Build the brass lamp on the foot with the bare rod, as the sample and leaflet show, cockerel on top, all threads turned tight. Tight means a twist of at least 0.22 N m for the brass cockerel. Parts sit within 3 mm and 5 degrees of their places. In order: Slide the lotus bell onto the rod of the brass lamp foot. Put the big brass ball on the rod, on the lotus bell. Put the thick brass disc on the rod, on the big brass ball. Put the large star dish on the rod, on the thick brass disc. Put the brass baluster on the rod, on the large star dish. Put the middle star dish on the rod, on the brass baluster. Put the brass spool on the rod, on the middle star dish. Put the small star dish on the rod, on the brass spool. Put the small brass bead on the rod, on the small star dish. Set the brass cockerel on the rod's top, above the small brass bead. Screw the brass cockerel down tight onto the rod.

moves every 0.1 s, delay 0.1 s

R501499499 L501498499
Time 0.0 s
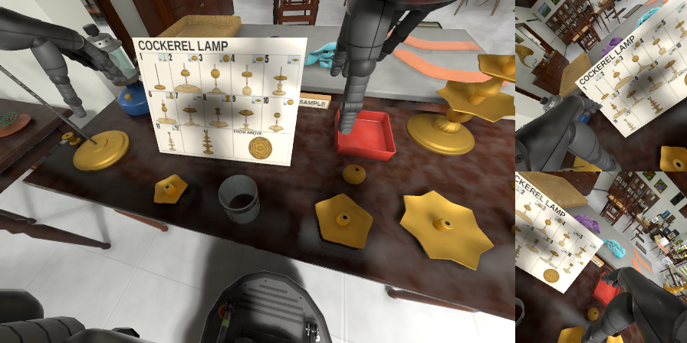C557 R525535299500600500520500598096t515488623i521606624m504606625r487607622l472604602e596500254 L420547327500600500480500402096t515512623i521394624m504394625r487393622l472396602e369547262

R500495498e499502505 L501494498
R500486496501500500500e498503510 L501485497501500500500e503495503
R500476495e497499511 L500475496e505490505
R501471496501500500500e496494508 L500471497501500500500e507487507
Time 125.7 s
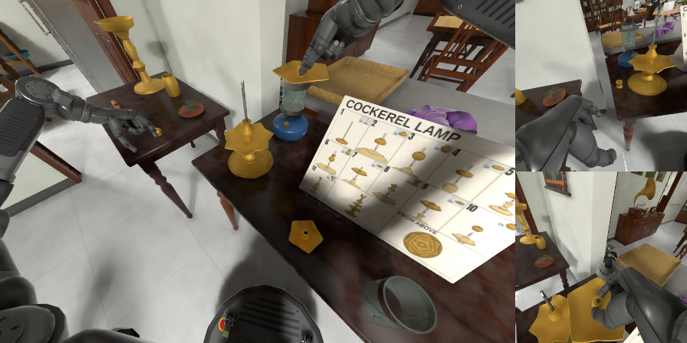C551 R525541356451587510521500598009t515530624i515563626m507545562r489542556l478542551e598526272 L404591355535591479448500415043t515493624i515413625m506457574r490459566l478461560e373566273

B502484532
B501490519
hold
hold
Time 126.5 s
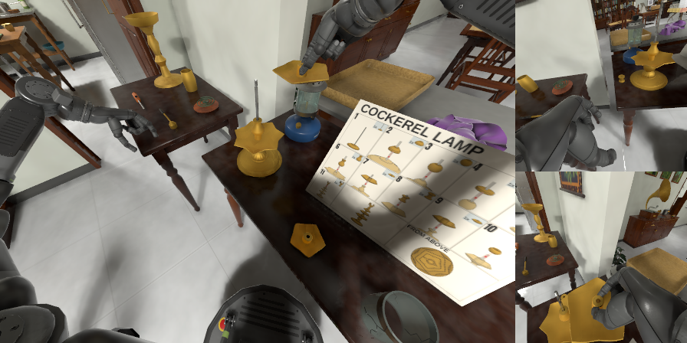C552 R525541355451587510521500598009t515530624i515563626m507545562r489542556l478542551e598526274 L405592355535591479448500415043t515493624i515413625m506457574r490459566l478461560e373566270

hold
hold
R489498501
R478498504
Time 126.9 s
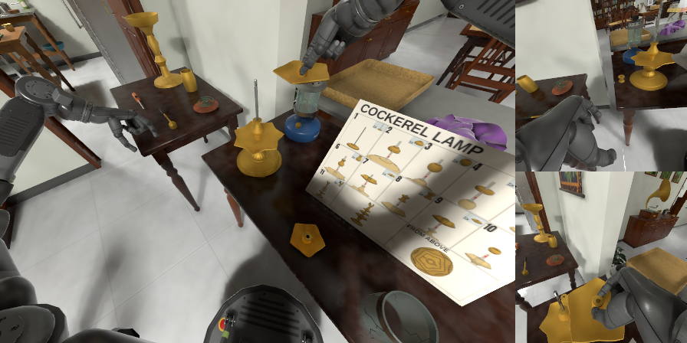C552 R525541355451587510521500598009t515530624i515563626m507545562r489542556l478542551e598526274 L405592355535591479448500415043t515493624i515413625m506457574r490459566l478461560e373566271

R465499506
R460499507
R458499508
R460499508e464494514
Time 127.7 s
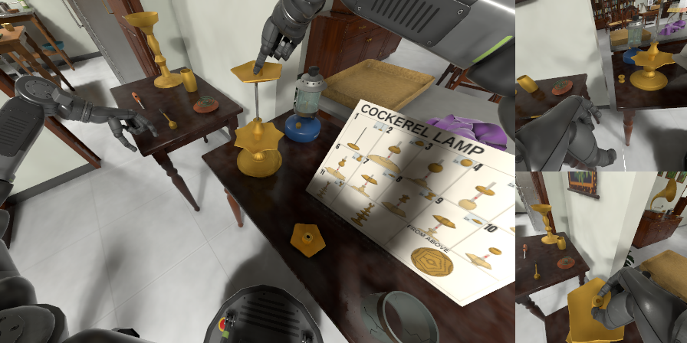C552 R499542361452587510520500598009t515530624i515563626m507545562r489542556l478542551e577523283 L405592355535591479448500415043t515493624i515413625m506457574r490459566l478461560e374566270

R500508499
R501506498
hold
hold
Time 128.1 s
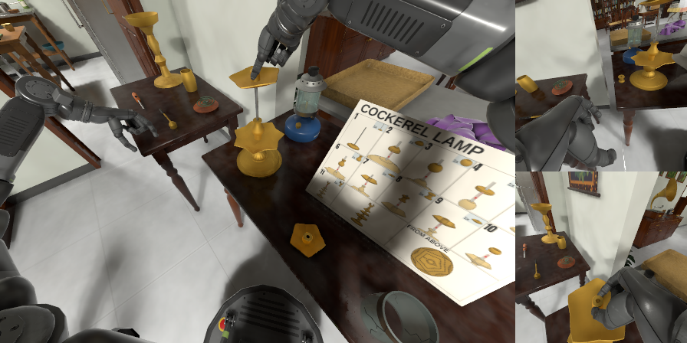C552 R498546362451587510521500598009t515530624i515563626m507545562r489542556l478542551e576525283 L405592355535591479448500415043t515493624i515413625m506457574r490459566l478461560e373566270

hold
hold
hold
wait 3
R501507498500501500500 L511499503t500495500i500505500
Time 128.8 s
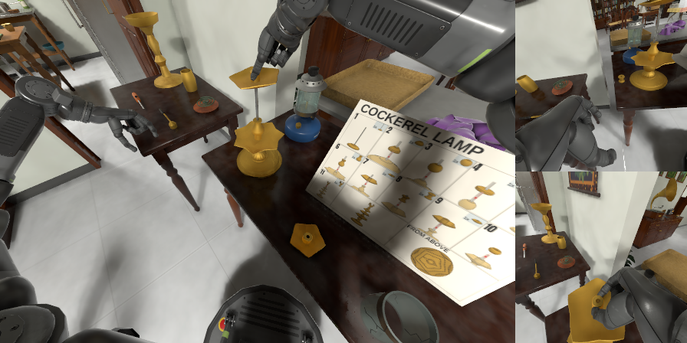C552 R498546362451587510521500598009t515530624i515563626m507545562r489542556l478542551e577525284 L405592355535591479448500415043t515493624i515413625m506457574r490459566l478461560e373566270

R501518498500503500500 L522500509
R501532498500504500500 L534502515i500505500
R501538498500505500500e504513503 L541504518500499499500t500496500i500503500
R500541498500505500500e502515504 L547506521t500495500i500506500m500500499r500500499l501500499
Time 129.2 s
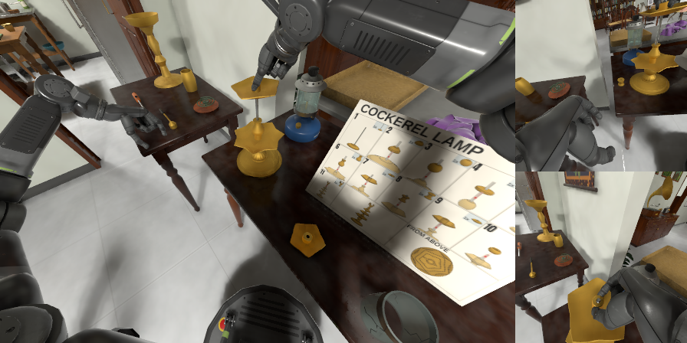C552 R498555362452587512524500597008t515531624i515563626m507545562r489542556l478542551e578528284 L414592359535591478448500415036t515489624i515419625m506457574r490459566l478461560e376568274

R500538498500505500500e502514503 L549508522500499499500t500499500i500501500m500499500l501500500
R500532498500504500500e500512503 L549508523500499499500t500497500i500504500
R500525498500504500500 L549511522499498499500t500501500i500499500
R500517498 L549511522499498499500i500499500
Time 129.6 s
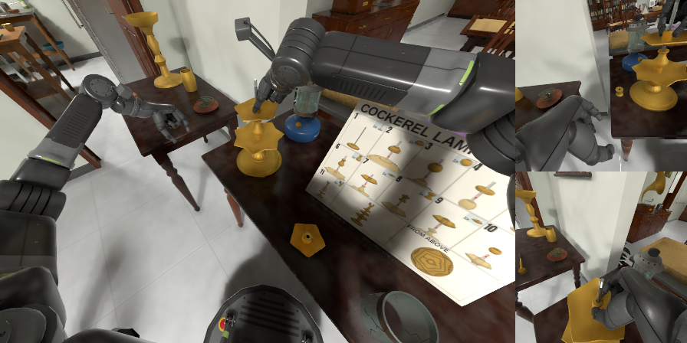C552 R498570361453587515531500595009t515531624i515563626m507545562r489542556l478542551e579533285 L432596368537590478449500414031t515485624i515423625m506456574r490459566l479461560e384573284

R500511498 L549511522500498498500t500501500m500501500
L549511522500498498500
R500500498 L549511522499498498500
L549511522499497498500
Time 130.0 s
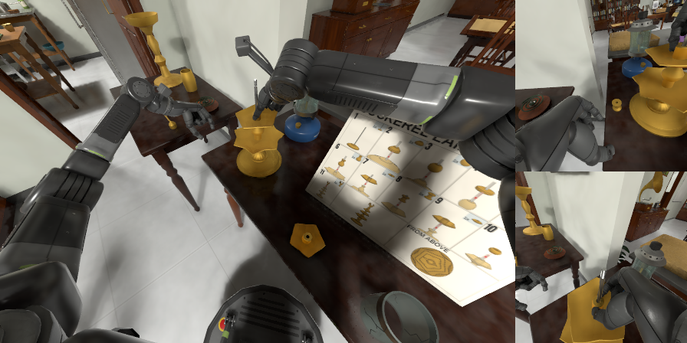C552 R497574361453587516532500595008t514531624i515563626m507545562r489542556l478542551e579536286 L451601377539589478451500413032t515486624i515421625m506457574r490459566l479461560e396577294

L548510521500497498500
L545512519500497498500
L538512517500498498500
L528514513499498498500
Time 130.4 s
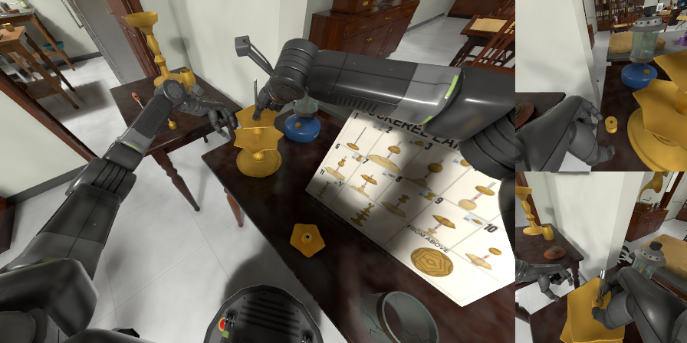C552 R497574361453587516532500595008t514531624i515563626m507545562r489542556l478542551e579535286 L469606386543588477454500411032t515486624i515421625m506457574r490459566l479461560e410579302

L518512509
L508509504
L503503500501499500500
L500499498
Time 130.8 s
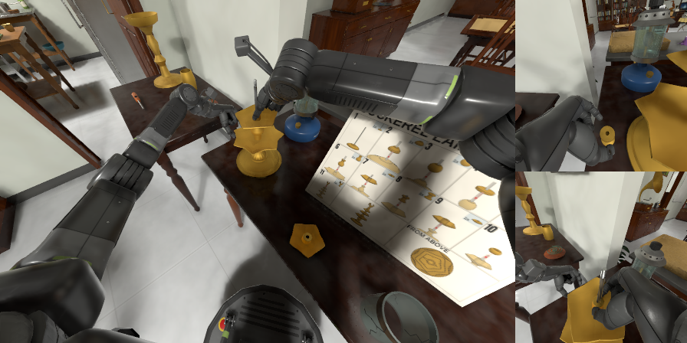C552 R497574361453587516532500595008t514531624i515563626m507545562r489542556l478542551e578535286 L476611390544587477455500411032t515486624i515421625m506457574r490459566l479461560e419579306

hold
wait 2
Rt505519494r500501500
L501497498
hold
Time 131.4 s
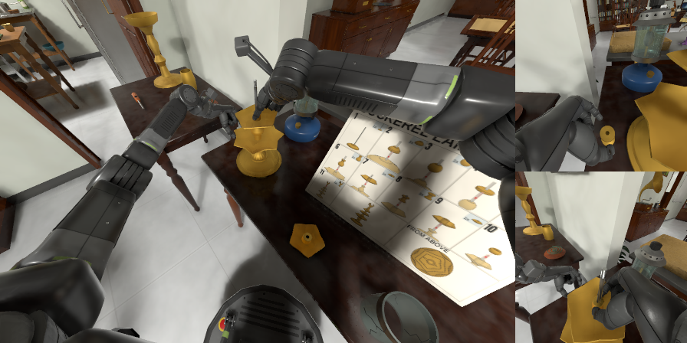C552 R497574361453587516532500595008t514531624i515564626m507545562r490543556l478542551e578535286 L476611389544587478455500410032t515486624i515421625m506457574r490459566l479461560e418580305

hold
hold
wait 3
L503507499
L505515499e506503501
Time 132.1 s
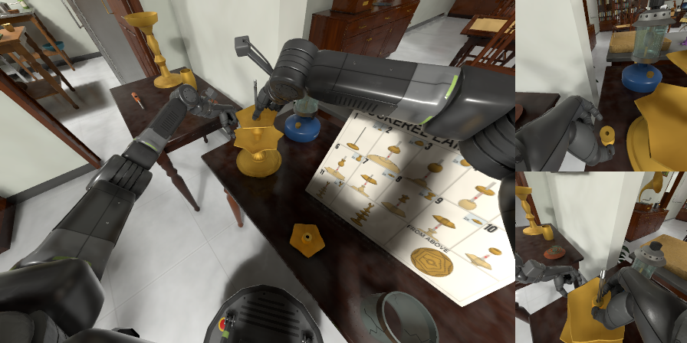C552 R497574361453587516532500595008t515531624i515563626m507545562r490543556l478542551e578535286 L476611389544587478455500410032t515486624i515421625m506457574r490459566l479461560e418580305

L505520499
L503518499
L502517498
L501515498
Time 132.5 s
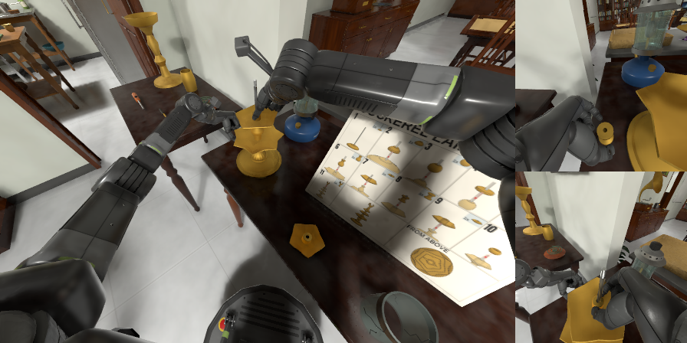C552 R497574361453587516532500595008t515531624i515563626m507545562r490543556l478542551e578535286 L477619390544587478455500410032t515486624i515421625m506457574r490459566l479461560e420582305

L501508498
L501502499
hold
hold
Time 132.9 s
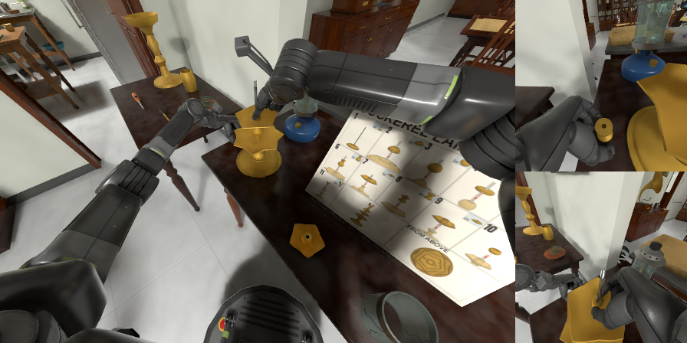C552 R497574361453587516532500595008t515531624i515563626m507545562r490543556l478542551e578535286 L477622390544587478455500410032t515486624i515421625m506457574r490459566l479461560e421584305

L500498498
R500499499t502510498i502489497 Lt500495500i500505500
Rt500499500i500499500
Ri500501500 Lt500495500i500505500
Rt501499500i500502500 Lt500496500i500505500
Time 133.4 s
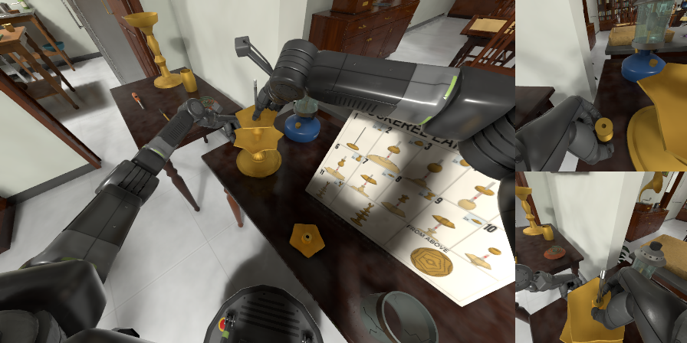C552 R497574361453587516532500595011t515529625i515565626m507545562r490543556l478542551e578536286 L477622390544587478455500410026t515482624i515425625m506457574r490459566l479461560e421584305

Rt501498500i500502500 Lt500496500i500505500
Rt500497500i500502500 Lt500496500i500505500
Rt500492500i500507500m500499504r500498503l501498502 Lt500496500i500505500
Rt500489500i500510499m500498507r500497504l500499503 Lt500496500i500505500
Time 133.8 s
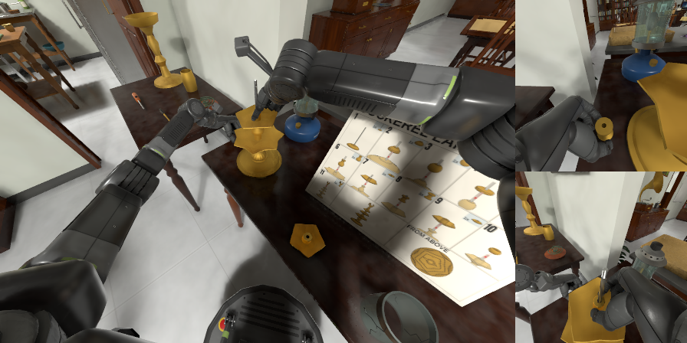C552 R497574361453587516532500595014t515527625i515567626m507545562r490543556l478542551e578536286 L477622390544587478455500410019t515478624i515430625m506457574r490459566l479461560e421584305

Rm500499509r500498507l501498506 Lt500496500i500505500
Rt500495500l500500504 Lt500496500i500505500
Rm500501504r500499503l500500502 Lt500496500i500505500
Rm500500503r500500502l500500502 Lt499495500i500506500
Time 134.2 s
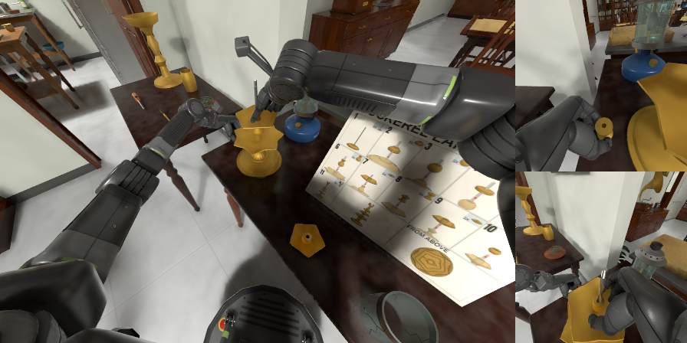C552 R497574361453587516532500595028t515517625i515577625m507543572r490540563l478540557e578536286 L477622390544587478455500410011t515473624i515436626m506457574r490459566l479461560e421584305

Rr500500502 Lt500495500i500501500
Lt500499500i500502500
Rr500500502l501500501 Lt500495499i501507498m500500499l500500499
Lt501490497i502513496m500500497r500500497l500500498
Lt502486495i503516494l501500497
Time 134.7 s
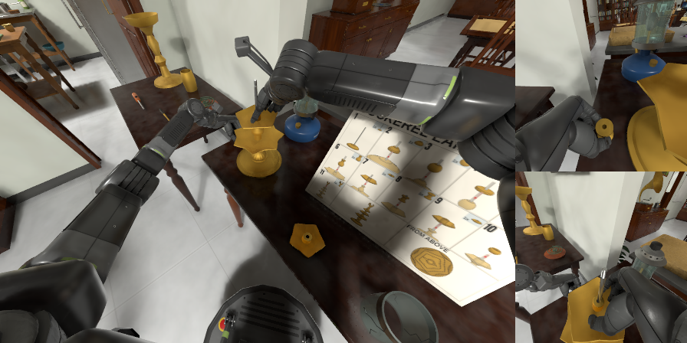C552 R497574361453587516532500595029t515516625i515577625m507543574r490540566l479540559e578536286 L477622390544587478455500410007t515470625i515439626m506457574r490459566l479461559e421584305

Rl500499501 Lt501490497i502511496m500500497r500500497
R504494497 Lt500495499i501508498m500500497r500500497l501500497
R509487496 Li501507498m500500497
R518480493 L501493499m500500497r500500497l500500498
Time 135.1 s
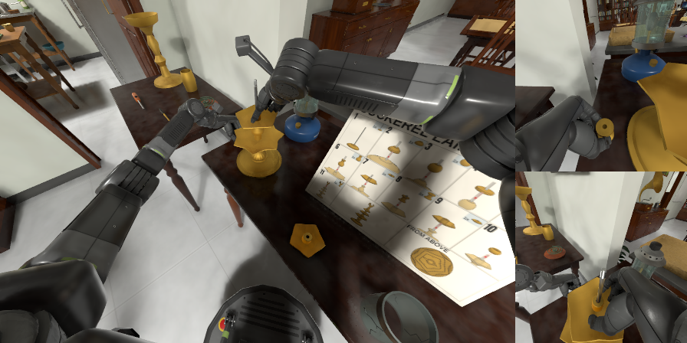C552 R498573361453587516532500595029t515516625i515577625m507543574r490540566l479539560e579536286 L477622390545587478455500410007t515471624i516439626m506457570r490460562l479461556e421584305

R528477490 L500485499t500493498m500500497l500499498
R538475487 L500472499
R546473487e537491479 L498460499500501500500t501493498m500499498r500499499l500499499
R551474489e537492477 L498450498l500499499
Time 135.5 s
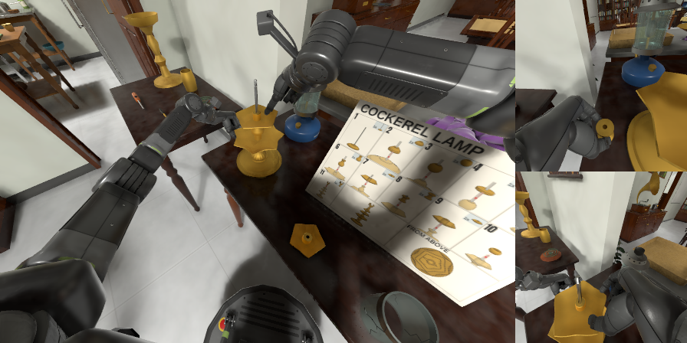C552 R507566358453587516532500595029t515516625i515577625m507543574r490540566l478539560e588533281 L477618390544587478456500410007t515471624i516440626m507456567r490460559l479460553e420582305

R554474493e534494477 L496443498500501500500t502491498i501508498m500499498r500499498
R555477496e532498477 L496440496500501500500t501490498i501510497m500500498l500499499
R556478498 L497437494500502500500t501488497i501511496m500500498l500499499
R557481499 L499438490500502500500t502487496i502512495r499499499l500499499
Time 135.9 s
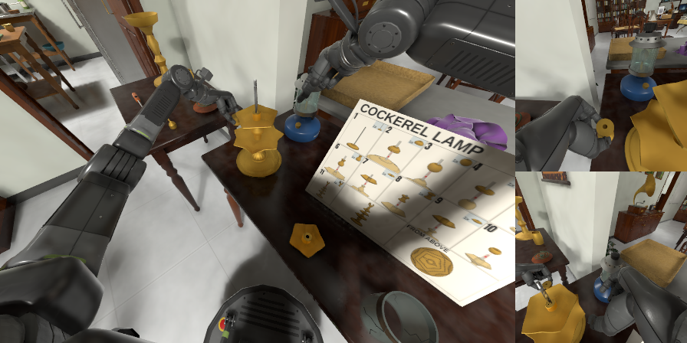C552 R530555355453587516532500595029t515516625i515577625m507543574r490540566l478539560e601529272 L475594389544587477454500411007t515470624i516440626m507455564r490459558l479459552e418573307

R558483499 L502438486500502500500t502486495i503514495r499499499e498472504
R559486499 L505440481500502500500t502486496i502513496m500500499e496473502
R559489499 L509443477500503500500r500499499e498475502
R558494499 L511445476e500477502
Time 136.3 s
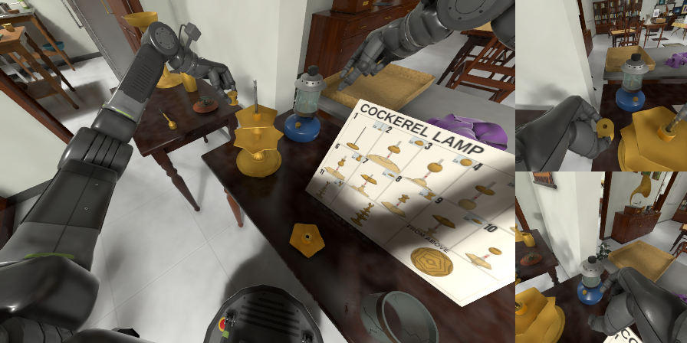C552 R550550355453587516532500595029t515516625i515577625m507543574r490540566l478539560e611531263 L476574384544587476452500412007t516470624i516440625m507455563r490458557l478458551e416563309

R559498498 L512445475500502500500
R559502496 L512446474500502500500
R558507494e516511482 L513452475500503500500
R557514493e516514480 L514462478
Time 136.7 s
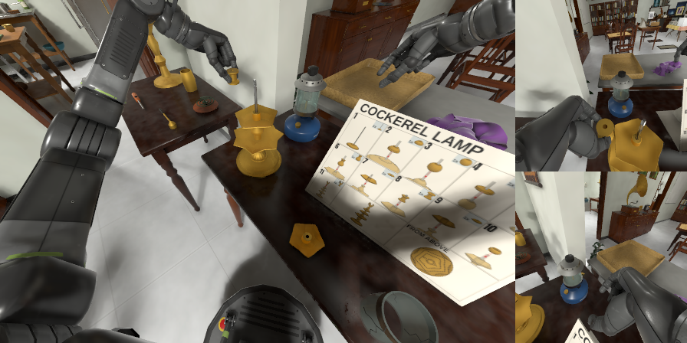C552 R575549355453587516532500595029t515516625i515577625m507543574r490540566l478539560e619535256 L481551374543587475449500414007t516470624i516440625m507455563r490457556l478458551e415554309

R555520492500500501500e515515481 L516476482
R549525492e513517483 L513489487
R543528493e511517484 L507496494
R533525493e508514489
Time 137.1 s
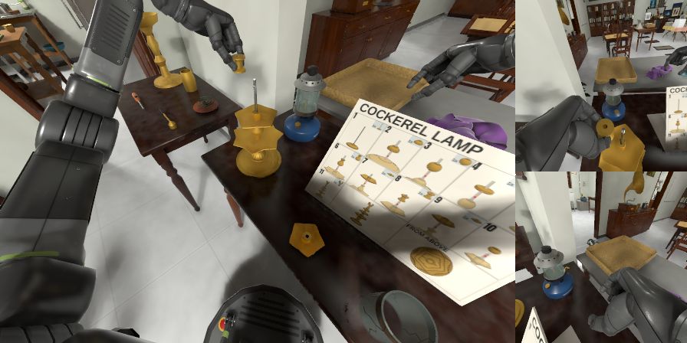C552 R596558352452586516532500595029t515516625i515577625m507543574r490540566l478539560e625540248 L486542368542587474448500415007t516470624i516441625m507455563r490457556l478458551e417550310

R524521494e506511489 L498498499500501499500
R514514496
R506507497
hold
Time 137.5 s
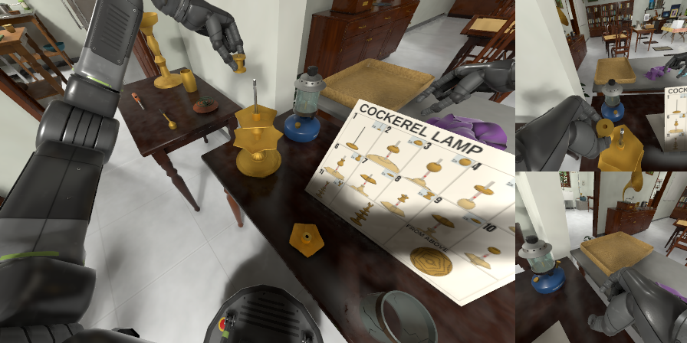C552 R605566351452586516532500595029t515516625i515577625m507543574r490540566l478539560e628545244 L486542368542587474447500415007t516470624i516440625m507455563r490457556l478458551e417550310

R499498499 L499499499
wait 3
R498498500 L499499499
R497498500 L498499500
hold
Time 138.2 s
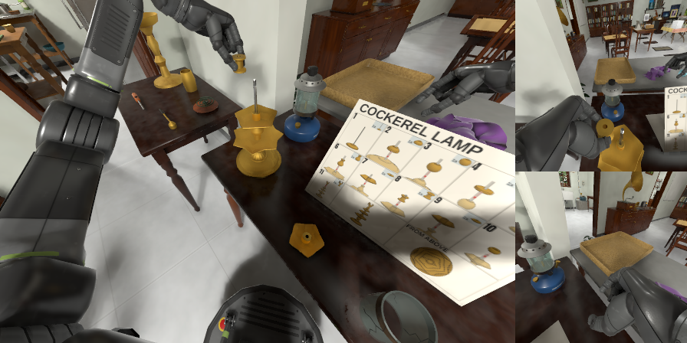C552 R605566351452586516532500595029t515516625i515577625m507543574r490540566l478539560e628545244 L486542368542587474447500415007t516470624i516440625m507455563r490457556l478458551e417550310

hold
hold
L509500493
L518501488
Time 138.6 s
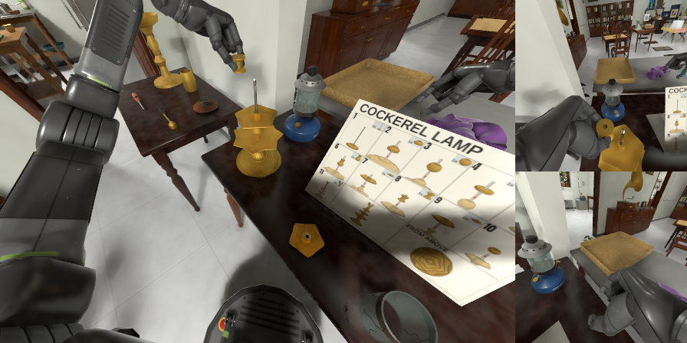C552 R605566351452586516532500595029t515516625i515577625m507543574r490540566l478539560e628545244 L486542368542587474447500415007t516470624i516440625m507455563r490457556l478458551e417550310

L523502486
R500499499 L520502488
L513505491
L506507495
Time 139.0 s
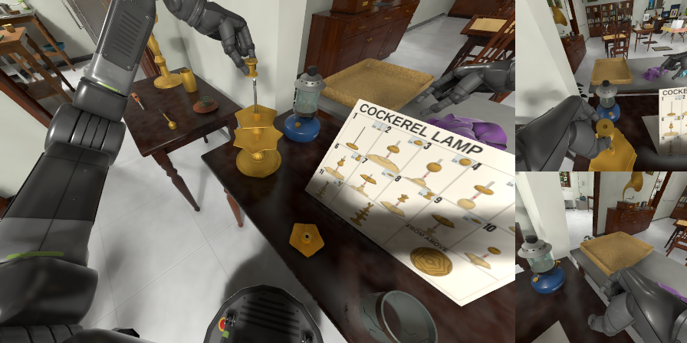C552 R605566351452586516532500595029t515516625i515577625m507543574r490540566l478539560e627545244 L494544364542587474447500415007t516470624i516440625m507455563r490457556l478458551e419552311

L500508498
L499507499
hold
hold
